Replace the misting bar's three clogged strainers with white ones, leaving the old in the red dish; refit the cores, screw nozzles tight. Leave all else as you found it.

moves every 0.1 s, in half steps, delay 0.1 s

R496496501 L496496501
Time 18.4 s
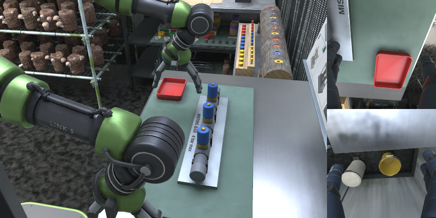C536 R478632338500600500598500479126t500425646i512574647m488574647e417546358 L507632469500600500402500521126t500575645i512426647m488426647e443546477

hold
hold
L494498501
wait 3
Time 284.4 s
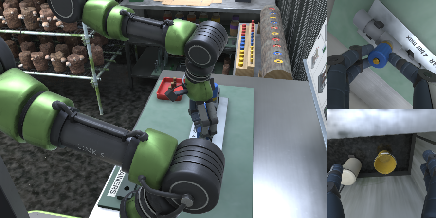C536 R491632325500600500598500479126t500425646i512574647m488574647e430546345 L521626403507595470476531592021t500518644i512480646m488482646e444550442

L500496500500628498500
L498496498500614498500
L496496497500594498500
L496496499498580500500
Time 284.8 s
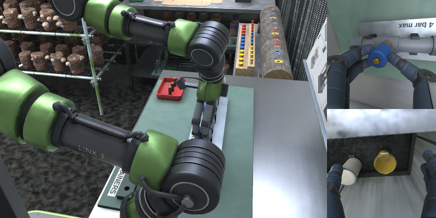C536 R491632325500600500598500479126t500425646i512574647m488574647e429546345 L522626402487595472538531587020t500518644i512480646m488482646e446549442

L494496501498564500500
L494496501498554500500t500474488i500524490
L492496501498544500500
L491496503498538502500
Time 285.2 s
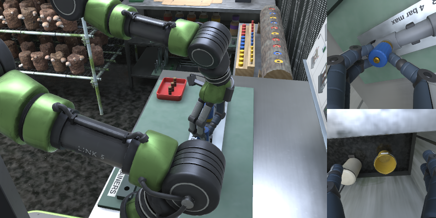C536 R491632325500600500598500479126t500425646i512574647m488574647e429546345 L522625402477595480572530563019t500518644i512479647m488484646e446548441

L491498505498526502500
Li500526489m500516493
L489498506
hold
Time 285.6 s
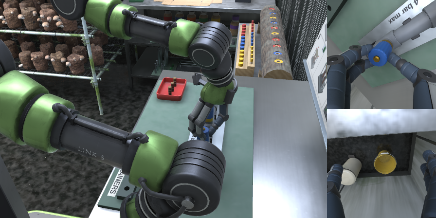C536 R491632325500600500598500479126t500425646i512574647m488574647e429547345 L522625401475595483579530553019t500518644i512479647m488485645e446548441

hold
L495496505500500500500
hold
hold
Li500527488
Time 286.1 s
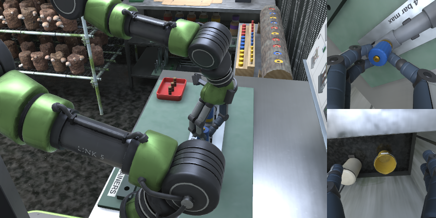C536 R491632325500600500598500479126t500425646i512574647m488574647e429547345 L523625401475596484579529554019t500518644i512478647m488485645e446547441

L495496505500500500500
hold
hold
hold
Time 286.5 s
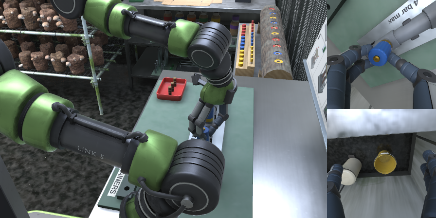C536 R491632325500600500598500479126t500425646i512574647m488574647e429546345 L523625401476596484578529555019t500518644i512478647m488485645e447547440

L491498507496506501500t500482493i500520492m500511495
L489498506495508503500t500495498i500506498m500503499
L488498508495508503500t500501500i500499500m500499500
L488496508t500502500i500498500m500498500
L488484508t500502500i500497500m500496500
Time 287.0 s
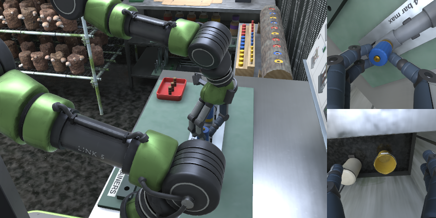C536 R491632325500600500598500479126t500425646i512574647m488574647e429546345 L522625401475595483579530553023t500520645i512477647m488483646e446548441

L491468507t500503500i500496500m500496500
L493442503t500506500m500493500
L491420503t500506501m500493500
L473416505t500513500i500491499m500487500
